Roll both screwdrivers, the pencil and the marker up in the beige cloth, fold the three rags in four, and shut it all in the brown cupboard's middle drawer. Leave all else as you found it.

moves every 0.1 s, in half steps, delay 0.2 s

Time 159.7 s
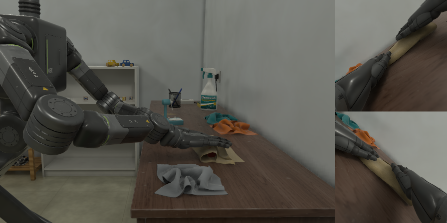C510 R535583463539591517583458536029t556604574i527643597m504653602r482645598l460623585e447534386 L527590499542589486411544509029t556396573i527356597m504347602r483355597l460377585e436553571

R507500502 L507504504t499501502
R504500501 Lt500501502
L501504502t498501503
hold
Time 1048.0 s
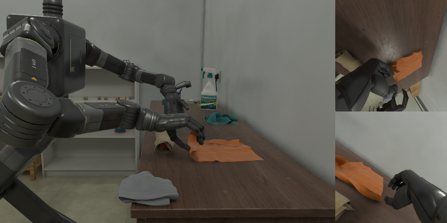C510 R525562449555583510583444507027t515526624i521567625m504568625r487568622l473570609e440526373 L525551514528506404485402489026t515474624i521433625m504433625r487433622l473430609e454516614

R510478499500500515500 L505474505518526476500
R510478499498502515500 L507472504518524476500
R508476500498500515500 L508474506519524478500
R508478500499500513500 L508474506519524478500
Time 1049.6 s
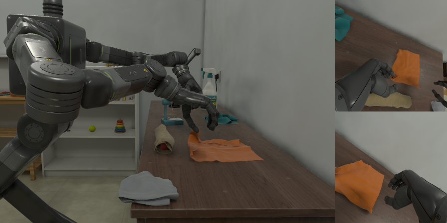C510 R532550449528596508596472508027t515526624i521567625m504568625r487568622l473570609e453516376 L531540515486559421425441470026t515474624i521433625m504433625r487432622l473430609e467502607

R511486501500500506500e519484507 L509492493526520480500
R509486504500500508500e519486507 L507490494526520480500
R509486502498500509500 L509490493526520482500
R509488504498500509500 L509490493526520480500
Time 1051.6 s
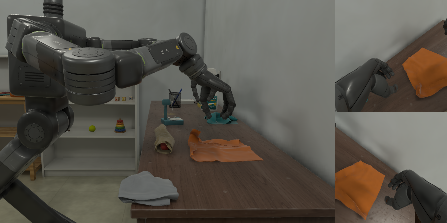C510 R541541450505600506600494508027t515526624i521567625m504568625r487568622l473570609e466509383 L540537512504600491400505506026t515474624i521433625m504433625r487432622l473430609e480487590

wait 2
R501500502500498500500t500505500i500496500m500495500r500494500l500495500 L498500499498498499500
R505504505500494500500t500510500i500491500m500489500l500490500 L495504497498494499500
R511512509499486498500t500504499i500499500m500499500l500495500 L493512491498490501500
R514518513499480498500t501516495i500493498m500496498r500495499l500496500 L492518488496486501500
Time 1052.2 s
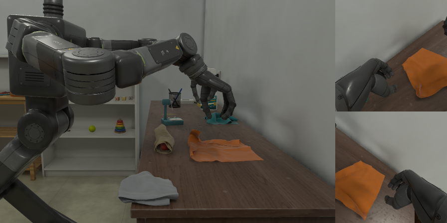C510 R542541450505600506599494509018t515530624i521563625m504563625r487564622l472565609e466509384 L540537511505599491400506504026t515474624i521433625m504433625r487432622l473430609e480487590

R518524513499474498500t500502500i500498500m500497500r500495500l500497500 L491522484496480501500
R523526516499470498500t500499502i500498501 L491526482496476501500
R526528518501468496500t499496503i500499502 L488528481494476502500
R526528518501468496500t500504499i500498499m500498499 L490528480494476502500
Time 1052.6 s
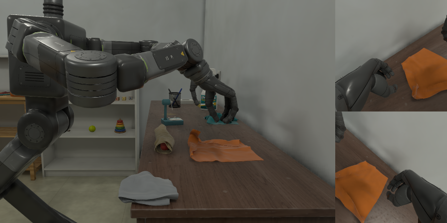C510 R546546453505600507596493525008t515537623i521559625m504559625r487558622l472560609e467511385 L538542508505599489400505492026t515474624i521433625m504433625r487432622l473430609e482490586

R524530518501468496500t502521492i499489496m500494497 L488526481494476502500
R524530518499468496500t500501500i500499500m500499500 L488526481494476502500e512514468
R523530516499470496500t499494502m500501501 L488528481494476502500
R524528518499470498500 L490528480495476504500
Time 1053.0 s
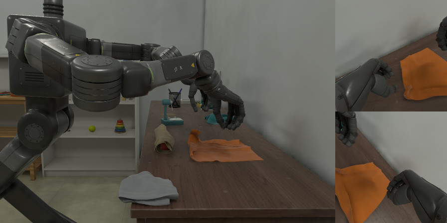C510 R551552456506600508589491545000t515545621i521555624m504554624r487558622l472560609e469513388 L537547504506599486403503476026t515474624i521433625m504433625r487432622l473430609e484494580

R523528516501470498500t500496501 L491528482496476501500
R524530518501468496500 L491528482496478501500
R521532517500468494500 L491532482496480499500
R520532517498470494500 L493532481496482499500
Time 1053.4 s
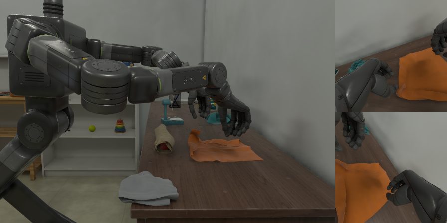C510 R556558459505599510577490563006t515537624i521557625m504557625r487557622l472560609e472516393 L535553500507598484408501461026t515474624i521433625m504433625r487432622l473430609e486498574

R518532518500472494500 L493534483495482497500
R515534516500474494500e516512533 L494534485495484497500
R510536512500480494500 L495538489498488499500
R506534507499488496500 L496538493e499518482
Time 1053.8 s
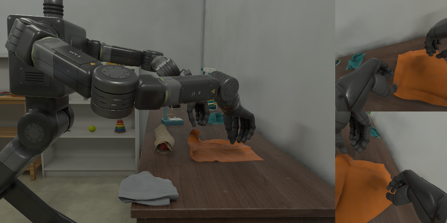C510 R560566462507599511562487577006t515536624i521557625m504557625r487557622l472560609e475519400 L534561496511598482414500449026t515474624i521433625m504433625r487432622l473430609e486503568

R502534506 L498538499500498500500e499516488
R501528502 L498530501e498514494
R497522503 L499524502e499514496
R496512501 L498514501
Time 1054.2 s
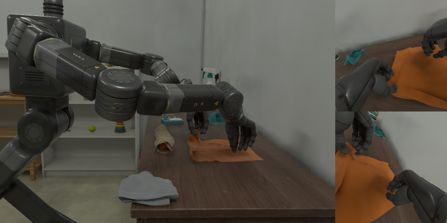C510 R561572463508599511559486580006t515536624i521557625m504557625r487557622l472560609e476521403 L534568495511598482415500448026t515474624i521433625m504433625r487432622l473430609e486507566

hold
R498498501
L499498502
R499498502
hold
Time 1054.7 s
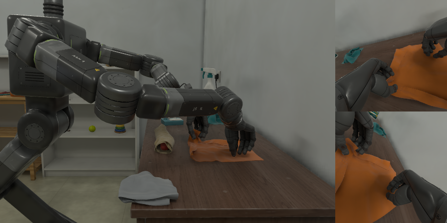C510 R561574463508599511559486579006t515536624i521557625m504557625r487557622l472560609e476522403 L534570495511598482415500448026t515474624i521433625m504433625r487432622l473430609e486508565

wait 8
R497500503
hold
R499502502
R499502502
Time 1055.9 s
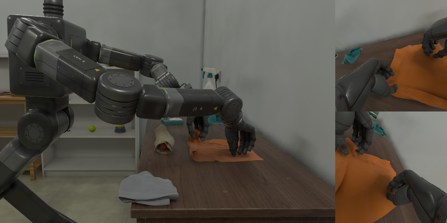C510 R561574463508599511559486579006t515536624i521557625m504557625r487557622l472560609e476523403 L534570495511598482415500448026t515474624i521433625m504433625r487432622l473430609e486508565

hold
R499502502
hold
hold
R498502501
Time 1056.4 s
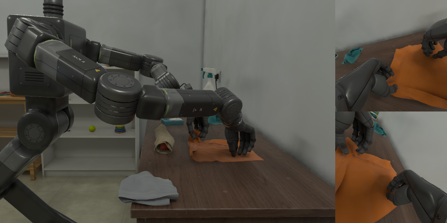C510 R561575463508599511559486579005t515537624i521557625m504557625r487557622l472560609e476523404 L534570495511598482415500448026t515474624i521433625m504433625r487432622l473430609e486508565

hold
Rt500499501
Lt500497500i500503500m500503500r500503500l500502500
L497496503t500495500i500505500m500505500r500505500l500505500
L496494507t500495500i500505500m500505500r500505500
L496492509500498500500t500495500i500505500m500505500r500506500l500505500
Rt500498500 L496492509t500495500i500505500m500505500r500506500l500504500
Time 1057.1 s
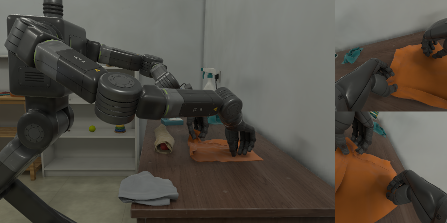C510 R561575463508599511559486579005t515537625i521557625m504557625r487557622l472560609e476523404 L534570495511598482415500448019t515470625i521436626m504436625r487436622l472434609e486508566

R498502501 Lt500495500i500505500m500505500r500506500l500505500
Lt500495500i500506500m500505500r500506500l500504500
Lt500495500i500506500m500505500r500506500l500505500
R496500501 Lt500495500i500506500m500505500r500506500l500505500
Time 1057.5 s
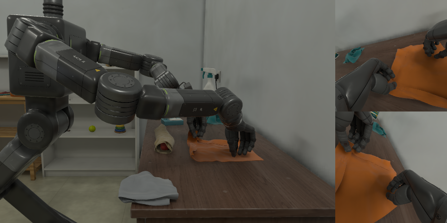C510 R561575463508599511559486579005t515537624i521557625m504557625r487557622l472560609e476523404 L534569496511598482415500447008t515465625i521442626m504442625r487443622l472439609e486507567

Lt500495500i500506500m500505500r500506500l500505500
Lt500494500i500506499m500505500r500505500l500505500
R498502501 Lt500494500i500506498m500505500l500505500
Lt500493499m500505499l500505500
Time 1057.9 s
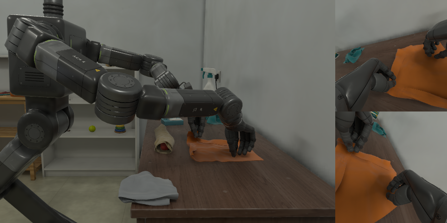C510 R561575463508599511559486579006t515537624i521557625m504557625r487557622l472560609e476523404 L534569496511598482415500447000t515460625i521449626m504449626r487451622l472446609e486507567

Lt501493497i499505498m500503498
Rt501498501 Lt501484495i499509497m501506498l501502500
Lt502478492i498513495m501507497
Lt502478492m501507497
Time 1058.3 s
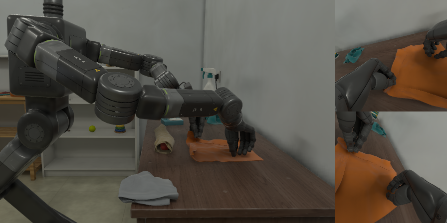C510 R561575463508599511559486579005t515537624i521557625m504557625r487557622l472560609e476523404 L534569496511598482415500447000t515459625i521450626m504450626r487453622l472451609e486507567

hold
hold
R496500501t500497500 L499496502501502498500
L497494503501506498500
R498502501 L495490505503510495500
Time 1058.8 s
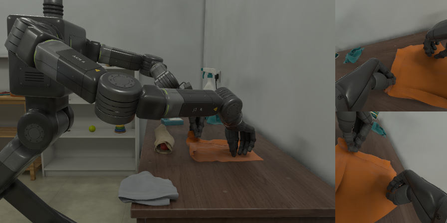C510 R561575463508599511559486579006t515537624i521557625m504557625r487557622l472560609e476523404 L534569496511598482415500447000t514457625i521450625m504451626r487453622l473451609e486507567

L491488507504514493500
Rt500497501 L490484507507518490500
L490484507507522490500
L490484509507522490500
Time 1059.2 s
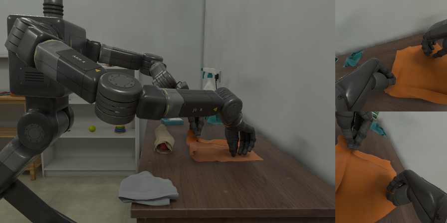C510 R561575463508599511559486579006t515536624i521557625m504557625r487557622l472560609e476523404 L533567497514598484411506455000t514457625i520450625m504451626r487453622l473451609e486506569

L490482509507522490500
L490482509507522490500e498478521
Rt500498501 L490484507507524490500
L490484507507524490500
